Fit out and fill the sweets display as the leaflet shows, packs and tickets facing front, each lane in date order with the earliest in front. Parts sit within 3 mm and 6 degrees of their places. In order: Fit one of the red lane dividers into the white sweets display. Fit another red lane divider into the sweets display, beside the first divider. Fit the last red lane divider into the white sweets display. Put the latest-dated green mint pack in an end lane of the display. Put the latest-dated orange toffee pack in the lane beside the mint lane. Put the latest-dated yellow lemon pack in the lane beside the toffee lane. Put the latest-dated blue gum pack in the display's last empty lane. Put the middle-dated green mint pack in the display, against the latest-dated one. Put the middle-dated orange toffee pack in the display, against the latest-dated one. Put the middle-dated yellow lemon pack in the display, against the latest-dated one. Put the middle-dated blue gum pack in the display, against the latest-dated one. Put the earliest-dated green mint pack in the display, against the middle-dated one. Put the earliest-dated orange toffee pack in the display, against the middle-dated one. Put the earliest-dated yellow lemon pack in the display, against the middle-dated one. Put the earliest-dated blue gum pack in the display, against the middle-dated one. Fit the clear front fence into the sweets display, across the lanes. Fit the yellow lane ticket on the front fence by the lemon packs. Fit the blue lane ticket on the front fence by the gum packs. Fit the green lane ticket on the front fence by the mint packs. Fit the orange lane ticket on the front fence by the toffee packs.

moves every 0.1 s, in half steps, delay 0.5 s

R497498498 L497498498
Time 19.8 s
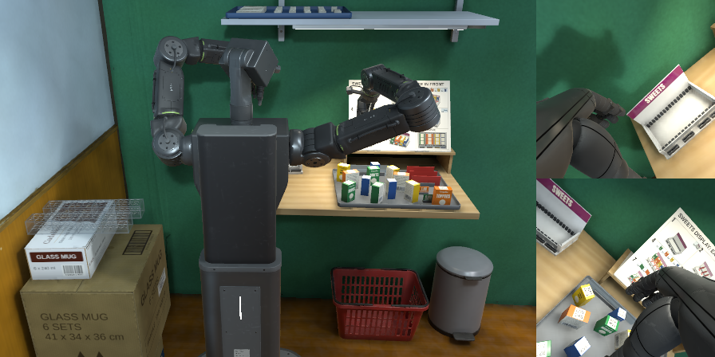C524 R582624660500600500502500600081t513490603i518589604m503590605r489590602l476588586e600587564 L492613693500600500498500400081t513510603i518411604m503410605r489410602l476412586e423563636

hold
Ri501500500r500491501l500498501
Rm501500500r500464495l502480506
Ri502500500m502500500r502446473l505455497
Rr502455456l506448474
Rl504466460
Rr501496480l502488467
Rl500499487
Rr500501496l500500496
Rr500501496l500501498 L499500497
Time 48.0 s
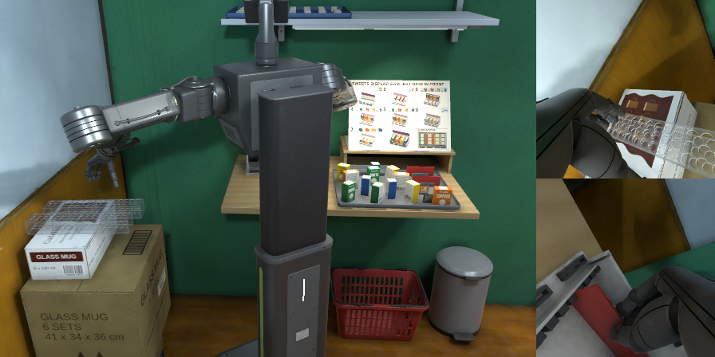C524 R491688738489594532401490494002t513531604i520544606m505545605r491536547l482535543e569609690 L370655603500600500581500442081t513510603i518411604m503410605r489410602l476412586e395585518

Rm500503500l500499504
Rr500500503
Rr500500502
Rr500500502l500500501
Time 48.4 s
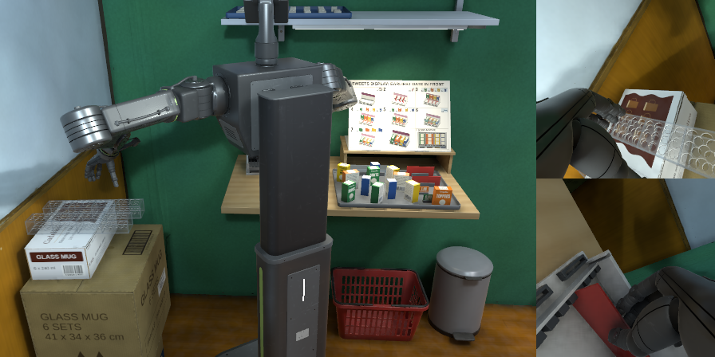C524 R491688738489594532401490494015t513525604i520553606m505553605r491535549l482534544e569609690 L370655604500600500581500442081t513510603i518411604m503410605r489410602l476412586e395585518

hold
R501492498
R501478498r500500501l501500501
R501462496
R501448491
R502452489l500499500
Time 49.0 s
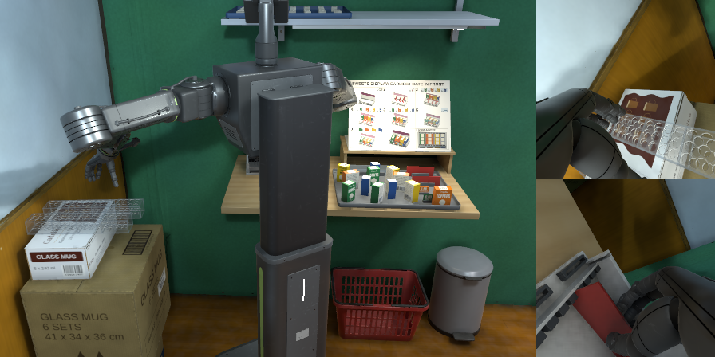C524 R491688738489594532401490494020t513523604i520556606m505556605r491534554l481533549e569609690 L370655604500600500581500442081t513510603i518411604m503410605r489410602l476412586e395585518

R503466492
R502484494
hold
hold
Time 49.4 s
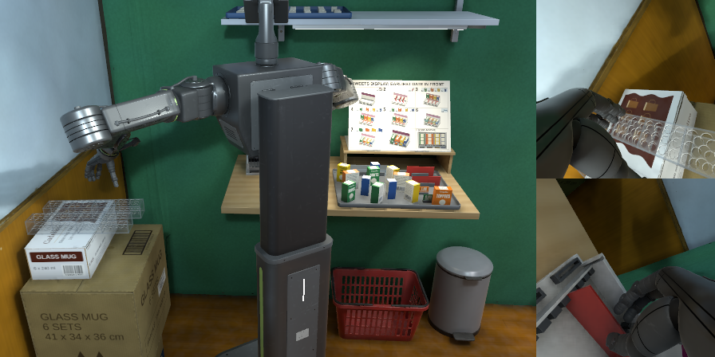C524 R491683738489594533401490494020t513523604i520556606m505556605r491534555l482533550e570605690 L370655604500600500581500442081t513510603i518411604m503410605r489410602l476412586e395585518

hold
hold
Rt500496501i499505501m500497498
Rt500486502i498516502m499487488
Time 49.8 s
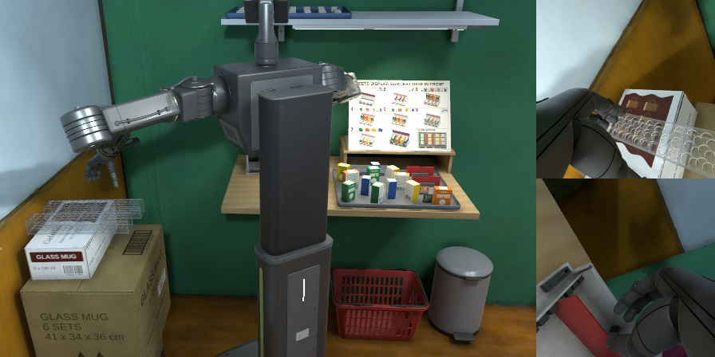C524 R491679737489594533401490494020t513523604i520556606m505556605r492534556l482532550e572601691 L370655603500600500581500442081t513510603i518411604m503410605r489410602l476412586e395585518

Rt500475501i496526500m499480472
Rt500471498i494527497m500486467
Rt500478497i495519496m501494471
Ri496509497
Rm500500492
hold
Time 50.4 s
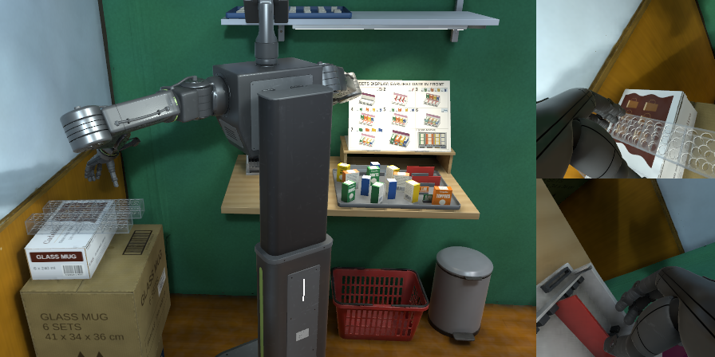C524 R491679737489594532401490494033t512511606i519570608m504543593r492534556l482532550e572601691 L370655604500600500581500442081t513510603i518411604m503410605r489410602l476412586e395585518

R504494498t500502501i500493502
R512466493t500508501i500487501e516470501
R529440486501502503500t500511501i500484501e540452493
R566438470508510517500t500512501i500488500e584456467
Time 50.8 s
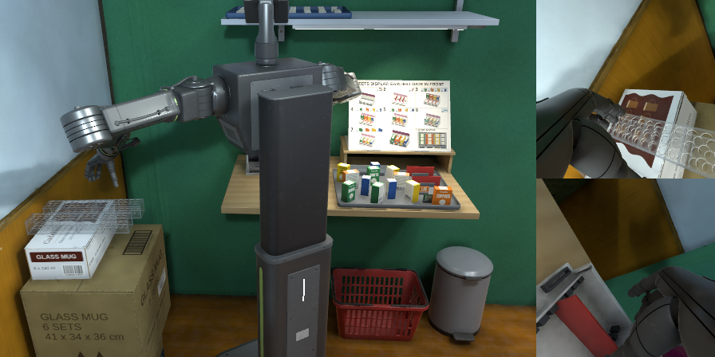C524 R491679737489594532401490494060t512490603i513588604m505537564r492534556l482532550e572601691 L370655604500600500581500442081t513510603i518411604m503410605r489410602l476412586e395585518

R597454452515518532500i500489500
R598474450517518533500i500488500
R582486461515514524500t500503498i500489500
R562494472512510518500t500507499i500495500
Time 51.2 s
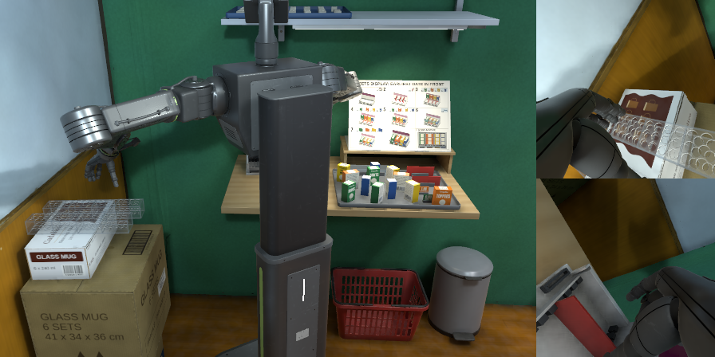C524 R493675736488594533401490494049t512495604i513576605m505537563r492534556l482532550e574598691 L370655604500600500581500442081t513510603i518411604m503410605r489410602l476412586e395585518

R553498478510508514500t500509500i500496500
R552500480509508511500t500511500
R555498479509510511500t500501500
R565500478511510512500t500504499i500493499m500500499r500500499
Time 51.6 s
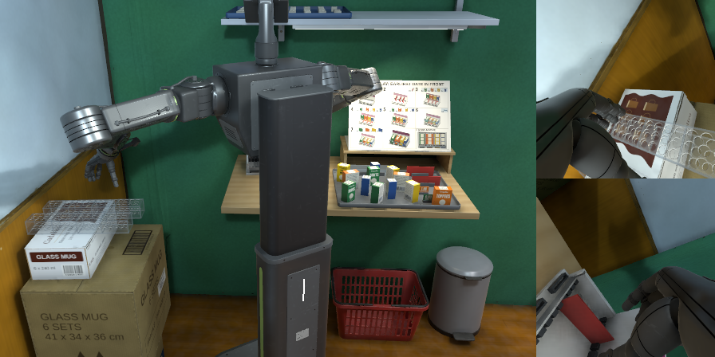C524 R507669730477588541403475502033t512504605i513563605m505537563r492534556l482532550e592597679 L370655603500600500581500442081t513510603i518411604m503410605r489410602l476412586e395585518

R578500477511512512500t500503500i499500500m501500500r501500500
R589502478511514512500t500505500r501500500
R603502480508520510500t500502500i500502500m500500501r500500501
R624502480500534507500t500502500i500501500r499500500
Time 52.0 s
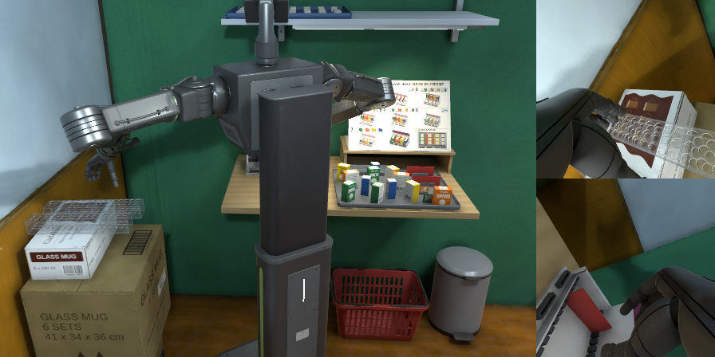C524 R514669726473584547405468504021t513514605i513559605m505537563r492534556l482532550e601603668 L370655604500600500581500442081t513510603i518411604m503410605r489410602l476412586e395585519

R645502481491546503500t500502500
R658500483486552503500
R663500486486550503500
R665500487486550503500e519484400
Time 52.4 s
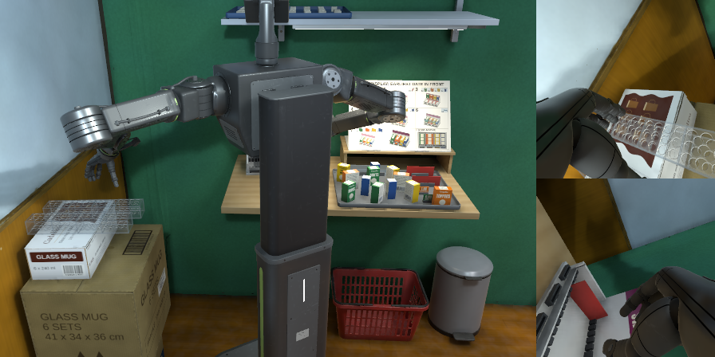C524 R526669722470580553409460508018t513517605i512559605m506536562r492534555l482532550e607612651 L370655603500600500581500442081t513510603i518411604m503410605r489410602l476412586e395585519

R665500487486548503500e511492404 Le504506498
R665500487488548504500e502500410
R666500486487548506500e493512416
R666500486488548507500e485524422
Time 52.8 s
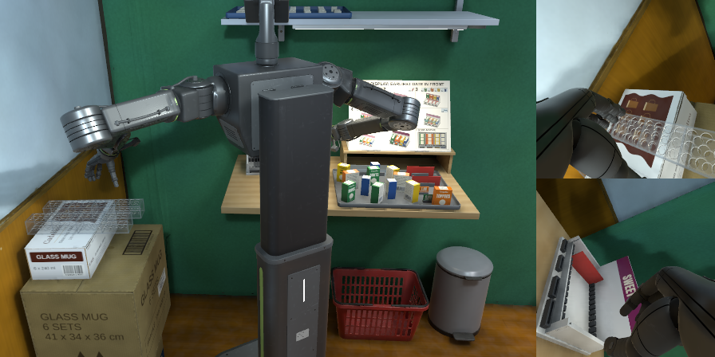C524 R550669720482582554415459533016t513519604i513559605m505536563r491534555l482532550e613610633 L370655603500600500581500442081t513510603i518411604m503410605r489410602l476412586e395585519

R666502486488548507500e475538433
R666502486490548508500e467548445
R666502486489548509500e463556461
R665504483489548512500e473542479
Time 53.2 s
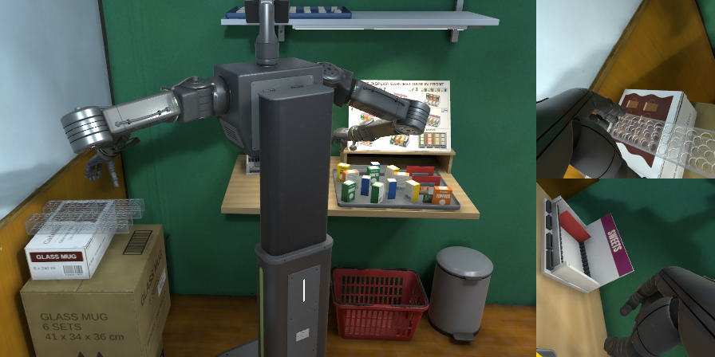C524 R576669718493586551428460557016t513519604i513559605m505536563r491534555l482532550e614610618 L370655603500600500581500442081t513510603i518411604m503410605r489410602l476412586e395586518

R665504483489548512500e487522494
R665504483491548511500e500504507
R664502485492550512500e507494519 L500500500
R661504485493556514500e512486525
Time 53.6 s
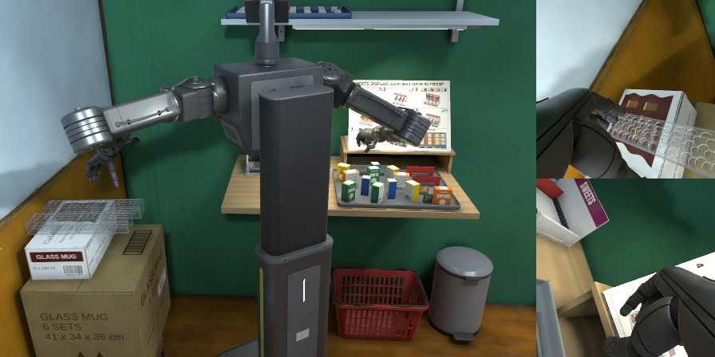C524 R603669716501588547447461575016t513519604i513559605m505536563r491534555l482532550e609617609 L370655603500600500581500442081t513510603i518411604m503410605r489410602l476412586e395586518

R654514485494556516500e510490536
R641540486495546511500
R620568489497532508500
R583590491
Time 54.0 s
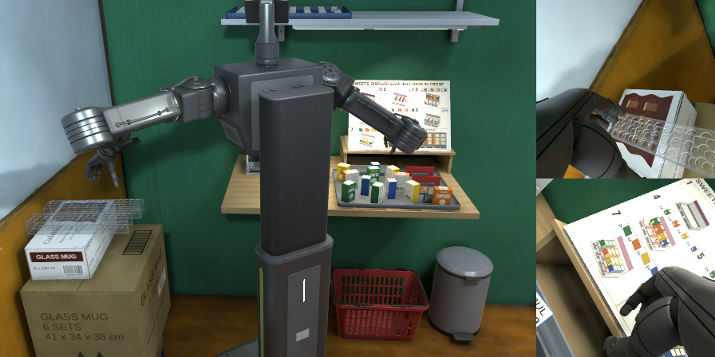C524 R629669713505591541471462588016t513519604i513559605m505536563r491534555l482532550e608620609 L370655603500600500581500442081t513510603i518411604m503410605r489410602l476412586e395586518

R548588493
R521564494
hold
hold
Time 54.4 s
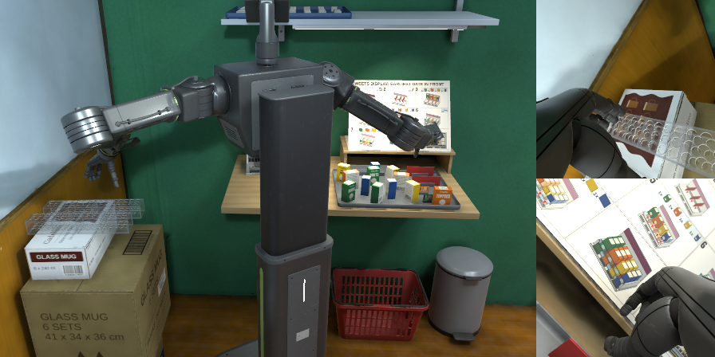C524 R652674711508593537497463593016t513519604i513559605m505536563r491534555l482532550e608621618 L370655603500600500581500442081t513510603i518411604m503410605r489410602l476412586e395586519

hold
hold
hold
hold
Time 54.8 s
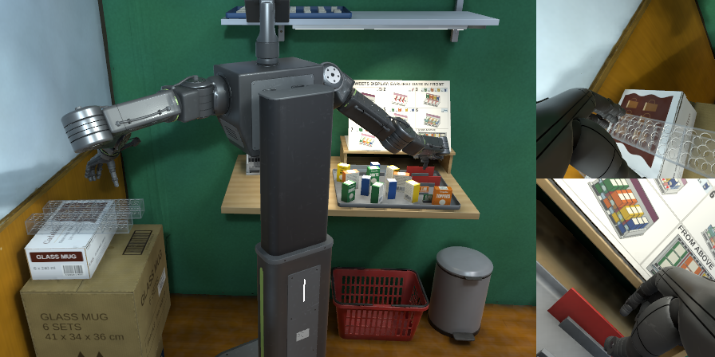C524 R658685710508593537501463593016t513519604i513559605m505536563r491534555l482532550e605626628 L370655604500600500581500442081t513510603i518411604m503410605r489410602l476412586e395586519

R498500499
R497500501
hold
R497500501
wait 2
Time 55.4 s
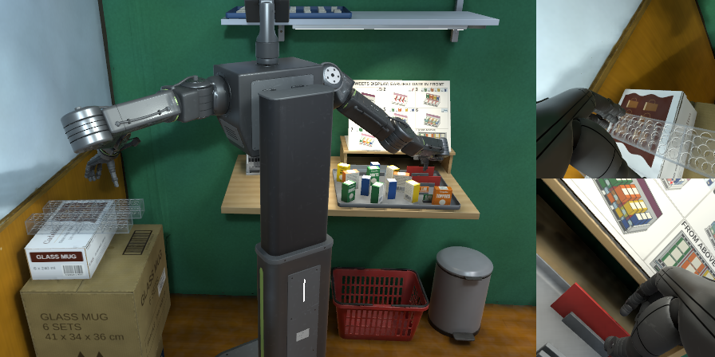C524 R659686710509593536501464593016t513519604i513559605m505536563r491534555l482532550e604627629 L370655603500600500581500442081t513510603i518411604m503410605r489410602l476412586e395586519

Rt500502500i501502500
Rt500505501i502502500
hold
Rt500505501i502501500
Rt501507500
Rt501508499i502500500
Rt501508499i502500500
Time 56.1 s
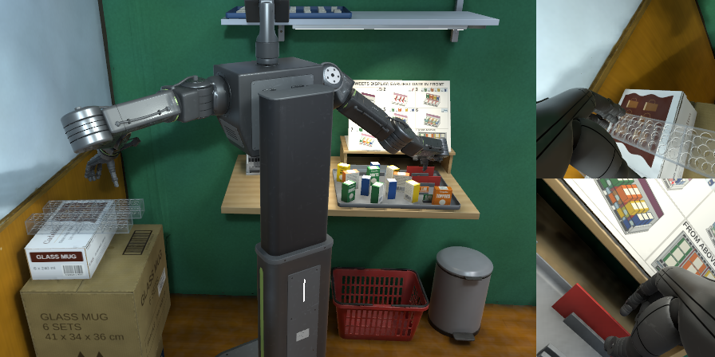C524 R658686710509593536501464593016t513520604i513559605m505536563r491534555l482532550e604627629 L370655603500600500581500442081t513510603i518411604m503410605r489410602l476412586e395586519

Rt500505499
hold
hold
R500514500
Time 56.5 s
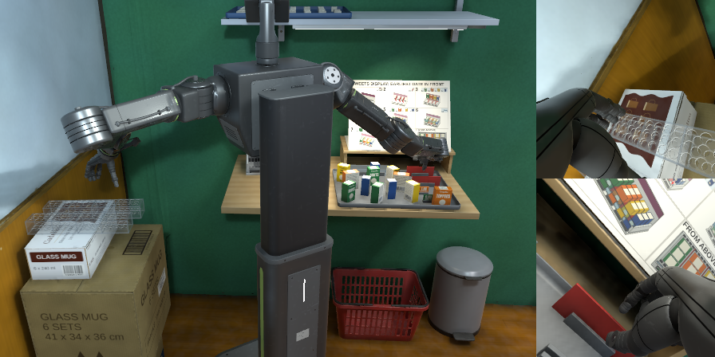C524 R658686710509593536501464593009t513527606i515561605m505536563r491534555l482532550e604627629 L370655603500600500581500442081t513510603i518411604m503410605r489410602l476412586e395586519

R498528499
R499536497
R499536494
R499524494
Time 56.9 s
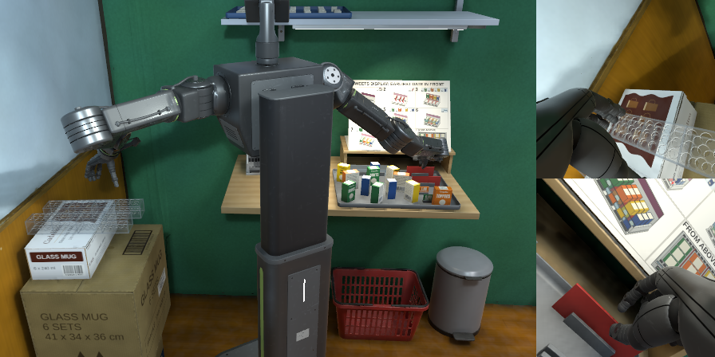C524 R658686710509593536501464593003t514533604i517561605m505536563r491534555l482532550e604627629 L370655603500600500581500442081t513510603i518411604m503410605r489410602l476412586e395586519

R498512496
hold
hold
hold
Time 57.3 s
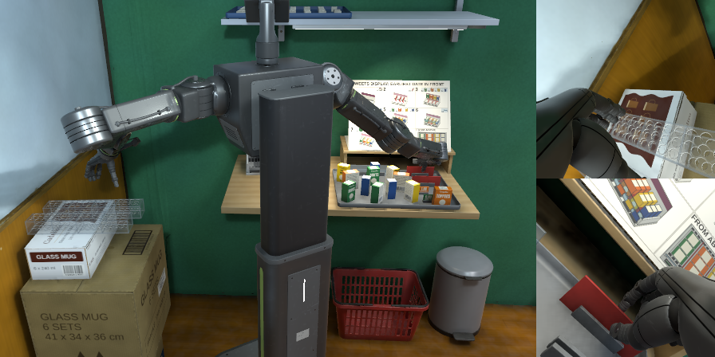C524 R658691710509593536501463593003t514533604i517561605m505536563r491534555l482532550e602628633 L370655603500600500581500442081t513510603i518411604m503410605r489410602l476412586e395586519

R500500500t502509497
Rt503514494
Rt503514494
Rt502512493
Rt502509494
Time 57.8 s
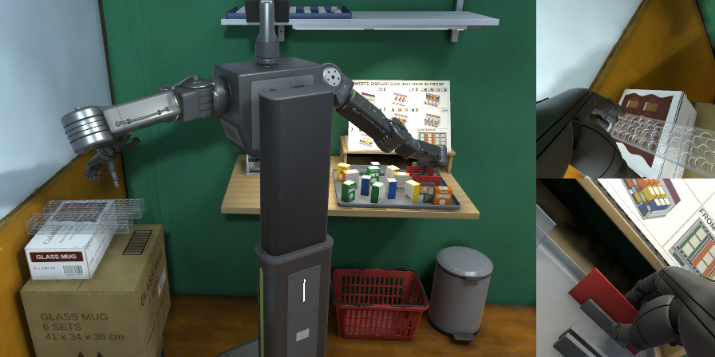C524 R658693709509593536501464593003t514533604i517561605m505536563r491534555l482532550e602629634 L370655603500600500581500442081t513510603i518411604m503410605r489410602l476412586e395586519

hold
Rt501508494
Rt501509494i501500500
Rt500507496i501499500
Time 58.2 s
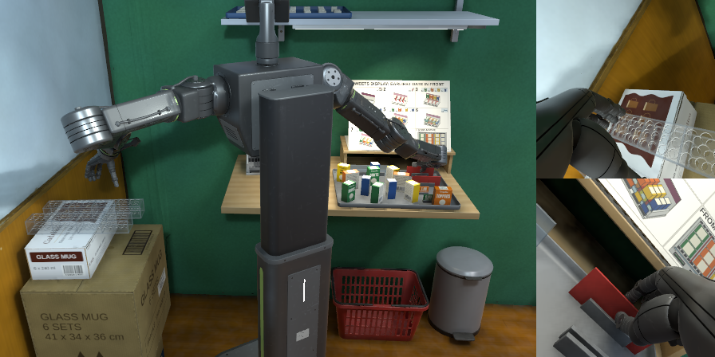C524 R658693710509593536501464593000t517548598i517561605m505536563r491534555l482532550e602628635 L370655603500600500581500442081t513510603i518411604m503410605r489410602l476412586e395586519

Rt499505498
Rt499505498i500497500
Rt499505498
Ri499496499
Rt499506497
R500490500t499506495
R500470500
R500442500
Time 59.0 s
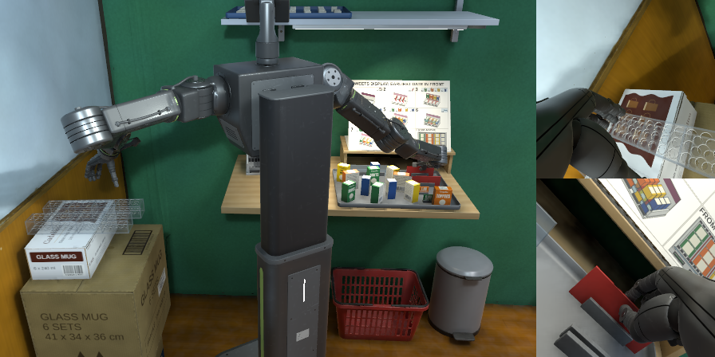C524 R658693709509593536501464593000t517552596i518562606m505537563r491534555l482532550e602628635 L370655603500600500581500442081t513510603i518411604m503410605r489410602l476412586e395586519

R500410500
R485388497501498498500e539450408
R460374495501492498500i501498500e541436400
R421392488503482499500e523454400
R383428484504466501500i501497501
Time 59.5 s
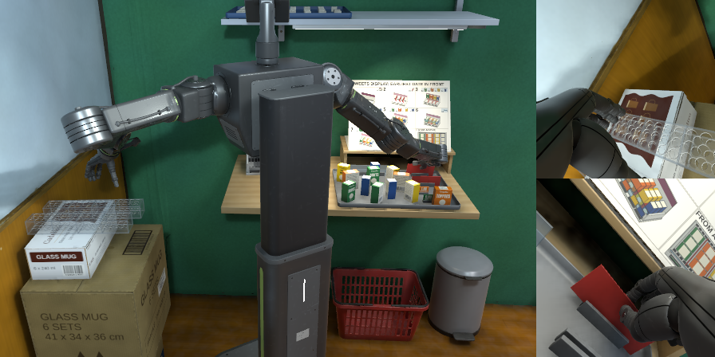C524 R658689709509593536501464593000t516553595i517562605m505537563r491534555l482532550e603628630 L370655604500600500581500442081t513510603i518411604m503410605r489410602l476412586e395586519

R357464479506456502500
R344486478506450502500i499496500
R340496477506450502500e461540450
R337500478505450503500
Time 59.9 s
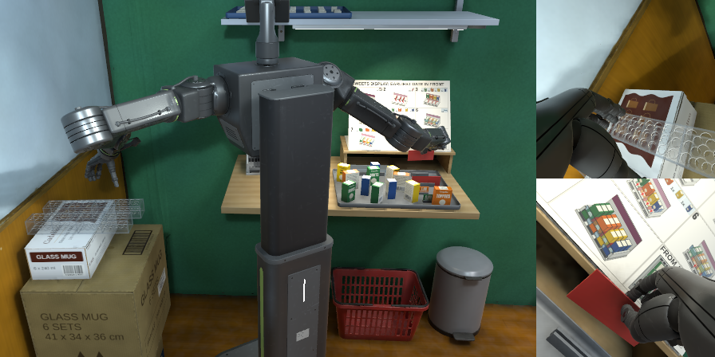C524 R655673709510593536499464593000t515553595i518562605m505537563r491534555l482532550e608622619 L370655603500600500581500442081t513510603i518411604m503410605r489410602l476412586e395586519

R336500482505450503500
R335500488505450503500
R335500498505448503500
R335502505505448503500e491516513
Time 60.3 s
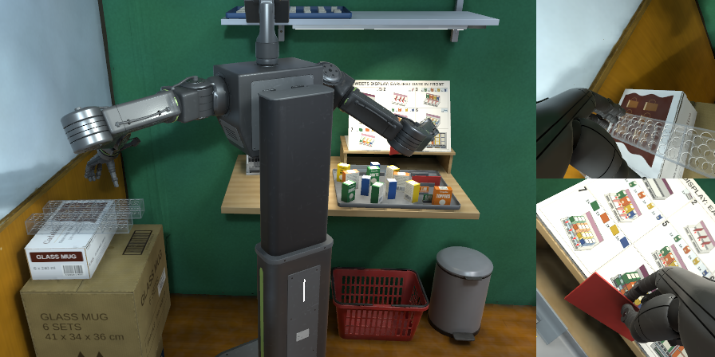C524 R629666706500592540475461589000t515554595i518562606m505537563r491534555l482532550e605622604 L370655603500600500581500442081t513510603i518411604m503410605r489410602l476412586e395586518

R336502515505448503500e498516532
R337502524504448505500e503516550
R338500534504448505500e504520570
R341500543504450505500e503522589
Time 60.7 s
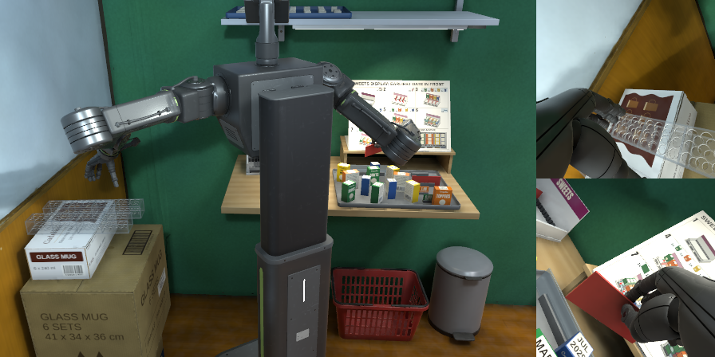C524 R605666704490591541455459579000t515554595i518562606m505537563r491534555l482532550e601625600 L370655603500600500581500442081t513510603i518411604m503410605r489410602l476412586e395586518

R345500553504450505500e498522607
R347500559504450505500e489524625
R349500568504450505500e477522639
R353498573504450505500e463522649
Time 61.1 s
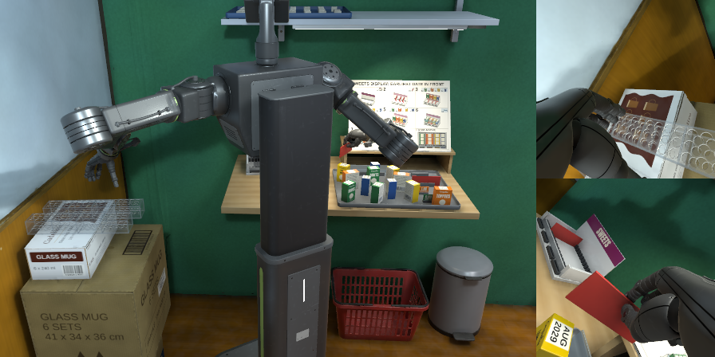C524 R575666707476589538433456560000t515554595i518562606m505537563r491534555l482532550e601629606 L370655603500600500581500442081t513510603i518411604m503410605r489410602l476412586e395586519

R355500576504448505500e443520657
R359506579504442505500
R368526578504446505500
R382556575504460505500
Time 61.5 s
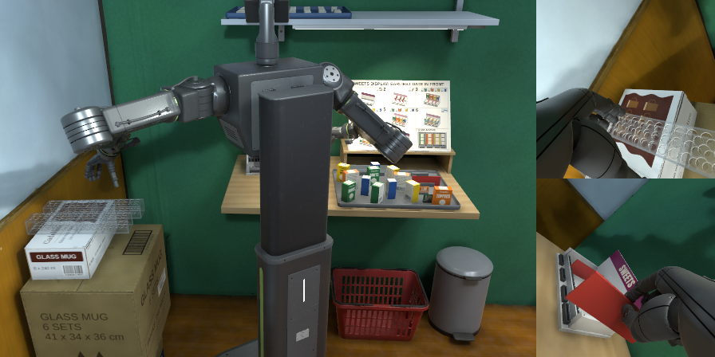C524 R549667716463588531420453539000t515554595i518562606m505537563r491534555l482532550e600633625 L370655603500600500581500442081t513510603i518411604m503410605r489410602l476412586e395586518

R408578566502476504500e386516602
R438592550e402510574
R467578531503496499500e430506547
R487550516
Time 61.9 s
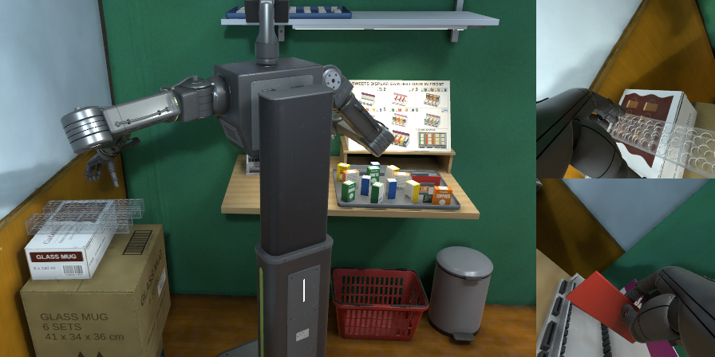C524 R528668727454587520414451516000t515554595i518562606m505537563r491534555l482532550e593635644 L370655603500600500581500442081t513510603i518411604m503410605r489410602l476412586e395586518

hold
hold
hold
hold
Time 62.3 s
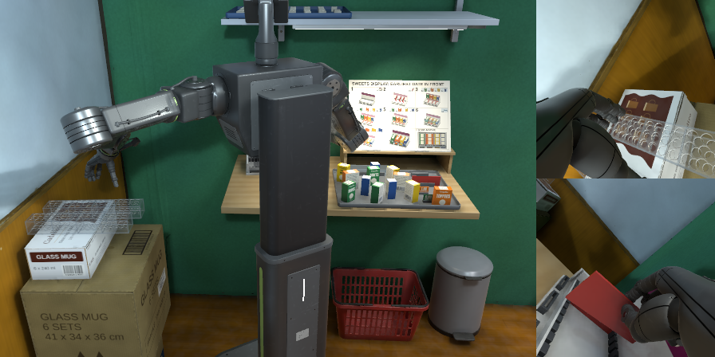C524 R514682738450585514414449503000t515554595i518562606m505537563r491534555l482532550e572639664 L370655604500600500581500442081t513510603i518411604m503410605r489410602l476412586e395586518

R502500497501514488500
R503498492503526481500
R504496491504526483500
R503494492504516491500
hold
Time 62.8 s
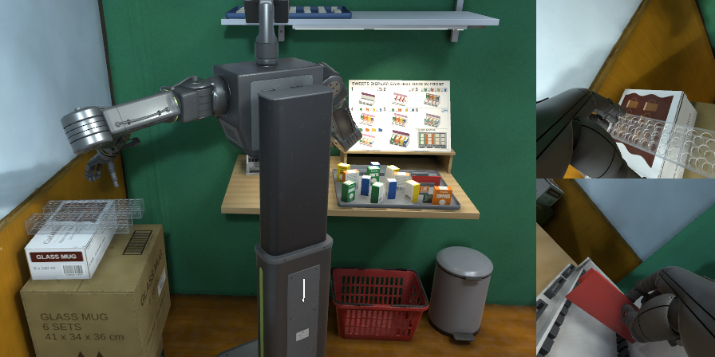C524 R513685739450585515414449503000t515554595i518562606m505537563r491534555l482532550e569639665 L370655603500600500581500442081t513510603i518411604m503410605r489410602l476412586e395586518

hold
hold
hold
hold
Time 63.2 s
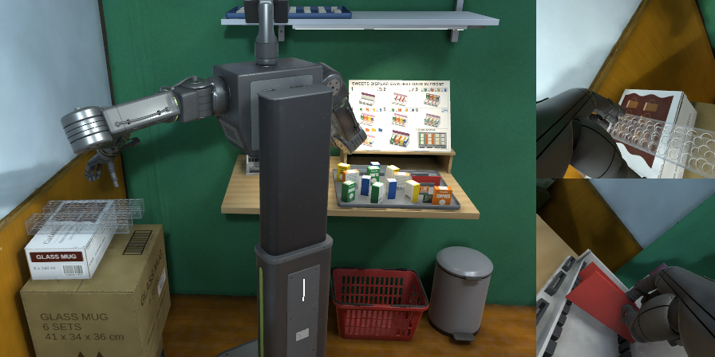C524 R514685738460589521411457512000t515554595i518562606m505537563r491534555l482532550e575640660 L370655603500600500581500442081t513510603i518411604m503410605r489410602l476412586e395586518

hold
R502498497
R502498497
hold
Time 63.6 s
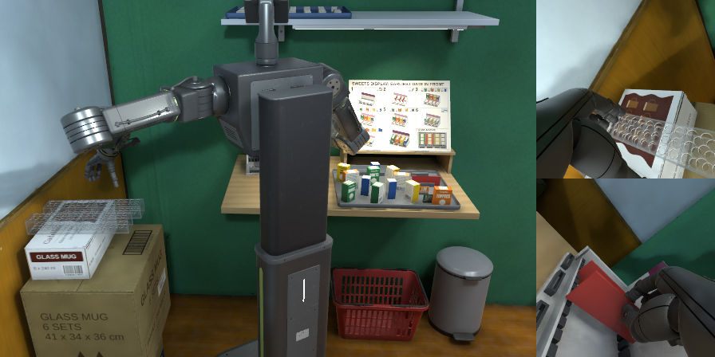C524 R514685738461589522410458513000t515554595i518562606m505537563r491534555l482532550e575640660 L370656604500600500581500442081t513510603i518411604m503410605r489410602l476412586e395586518

hold
R501500506
R499502512
R499504512
R499506509
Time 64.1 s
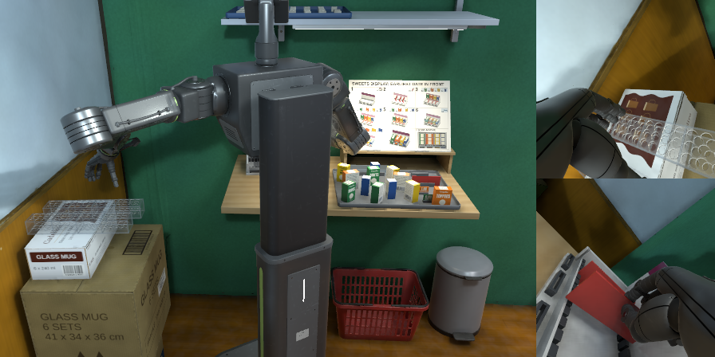C524 R514685738461589522410458513000t515554595i518562606m505537563r491534555l482532550e576640660 L370655604500600500581500442081t513510603i518411604m503410605r489410602l476412586e395586518

R501506506501498498500
R502506501
R503504499501500498500
R501504498500502500500
